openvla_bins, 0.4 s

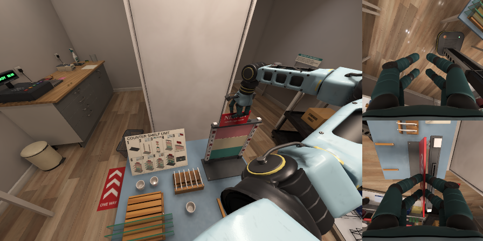R 284 -29 621, 0 73 69, -19 -67 71, 0, tips 19 -5 130, 19 7 130, -19 7 131, -19 -6 130. L -481 493 38, 0 77 64, 76 -42 49, 12, tips 19 15 131, 19 -14 131, -19 -14 131, -19 14 131. Base. Head -40 40. Camera 1628, 0 -77 -64

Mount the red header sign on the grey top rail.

154 113 153 138 126 134 0 128 128 128 128 128 128 128 128 128 128 128 128 128 128 128 128 128 128 29 128 128 128 128 128 128 128 128 128 128 128 128 128 128 128 128 128
